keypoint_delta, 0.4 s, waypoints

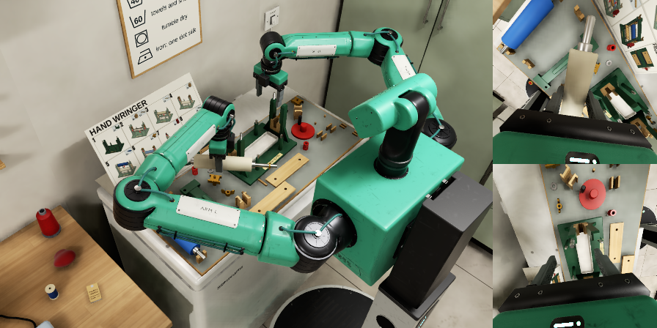R 95 1058 1287, 0 100 0, 76 1 -65, 76. L -63 1070 992, 0 100 2, 7 -2 100, 43. Camera 1267, 1 74 68, 100 -2 0

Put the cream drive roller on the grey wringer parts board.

R468562428500501498500501498 L416589437525500482476499518
